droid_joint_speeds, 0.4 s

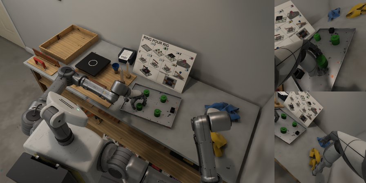R joints -12 78 56 127 90 -99 25, 396 -555 1124, 0 0 -100, 100 0 0, 104, tips 9 -10 133, 26 112 135, 7 113 135, -11 43 72. L joints 77 30 -80 115 46 -59 75, 543 -149 892, -12 -17 -98, -77 63 -1, 52, tips 13 -16 134, 25 -84 136, 7 -85 135, -11 -44 68. Torso joints 648. Base. Camera -206 -425 2002, 60 23 -77, 35 -93 0

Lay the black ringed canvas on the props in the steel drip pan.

[0.03, 0.06, -0.08, 0.05, -0.01, 0.06, 0.13, 0.13, 0.005, 0.026, 0.000, 0.000, -0.023, 0.000, 0.000, -0.021, 0.000, 0.000, 0.000, 0.000, 0.10, 0.04, 0.01, 0.04, 0.10, 0.00, 0.02, 0.50, 0.000, 0.000, 0.000, 0.000, 0.000, 0.000, 0.000, 0.000, 0.000, 0.000, 0.000, 0.002, -0.001, 0.000, 0.000, 0.000]
